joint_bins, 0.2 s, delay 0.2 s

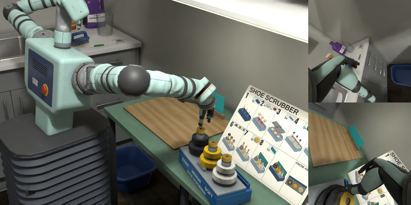R joints 83 127 -94 116 134 -40 -20, 374 -481 176, 0 0 -100, 94 35 0, 30, tips 22 11 104, 12 69 105, 5 37 62. L joints 112 120 -78 126 119 -110 103, 380 452 342, 0 0 -100, -76 -64 0, 81, tips 13 10 103, 18 -89 104, 3 -90 105. Torso joints 219. Base. Camera -543 -1285 862, 57 69 -45, 78 -63 2

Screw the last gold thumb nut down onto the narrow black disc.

130 139 124 135 135 124 115 88 125 127 128 128 128 128 128 128 128 128 129 128 128 128 129 127 255 128 128 128 128 128 128 128 128 128 128 128 128 128
